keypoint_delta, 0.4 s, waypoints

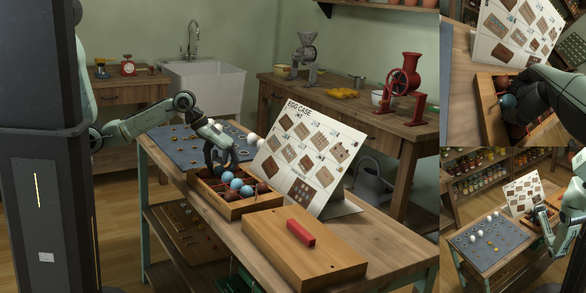R 22 611 1343, 0 100 0, 96 0 -26, 45, tips 19 24 148, 31 90 150, 8 87 150, -14 49 72. Base. Camera 674, 1 37 93, 100 -4 0

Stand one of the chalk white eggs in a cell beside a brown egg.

R501466502495499500504499499t500499500i500499500m500501500r500500507 B500500500
